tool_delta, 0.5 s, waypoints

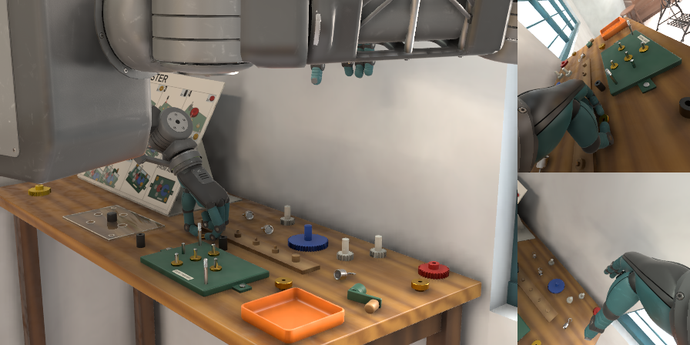R 118 144 1199, 0 100 0, 56 0 83, 96, tips 15 -12 123, 21 106 124, 4 106 125, -13 107 122. L -106 482 1392, 0 100 0, -75 0 66, 6, tips 18 -31 106, 18 -61 107, 7 -43 72, -10 -40 63. Base. Camera 1278, 0 24 97, 100 1 0

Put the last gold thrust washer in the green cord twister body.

R500500500 L532483444500500490494t500497499i500505499m500500495r500500495 B500500500
